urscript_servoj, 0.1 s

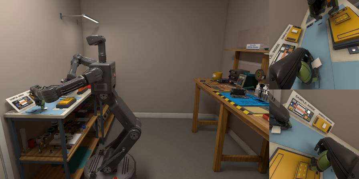R joints 107 17 -116 121 -121 83 -56, 426 -38 68, 3 0 -100, 97 -24 3, 14, tips 17 26 107, 17 68 108, 6 43 74, -10 40 66, -21 39 59. L joints 70 46 -79 92 90 -52 -24, 512 137 6, -1 0 -100, -42 91 0, 15, tips 17 -26 107, 17 -66 108, 6 -45 63, -10 -43 56, -22 -42 51. Torso joints 429. Base. Camera -300 1425 518, 4 -97 -25, -100 -4 -1
servoj([1.8705, 0.2900, -2.0195, 2.1161, -2.1147, 1.4535, -0.9693]) # right
rq_move(217) # right
set_thumb([0.017, 0.026, 0.107]) # right
set_index([0.017, 0.068, 0.108]) # right
set_middle([0.006, 0.043, 0.074]) # right
set_ring([-0.010, 0.040, 0.066]) # right
set_little([-0.021, 0.039, 0.059]) # right
servoj([1.2165, 0.7952, -1.3835, 1.6089, 1.5784, -0.9133, -0.4268]) # left
rq_move(216) # left
set_thumb([0.017, -0.026, 0.107]) # left
set_index([0.017, -0.066, 0.108]) # left
set_middle([0.006, -0.045, 0.063]) # left
set_ring([-0.010, -0.043, 0.056]) # left
set_little([-0.022, -0.042, 0.051]) # left
set_torso([0.429])
set_base([0.000, 0.000, 0.0000])

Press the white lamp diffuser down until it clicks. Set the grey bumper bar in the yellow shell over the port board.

servoj([1.8653, 0.3323, -2.0196, 2.0463, -2.0156, 1.5596, -0.8435]) # right
rq_move(233) # right
set_thumb([0.017, 0.030, 0.107]) # right
set_index([0.017, 0.063, 0.108]) # right
servoj([1.2547, 0.8058, -1.3980, 1.6354, 1.5929, -0.9204, -0.4122]) # left
rq_move(255) # left
set_thumb([0.017, -0.031, 0.104]) # left
set_index([0.018, -0.059, 0.105]) # left
set_middle([0.006, -0.044, 0.063]) # left
set_ring([-0.010, -0.043, 0.055]) # left
set_little([-0.021, -0.041, 0.051]) # left
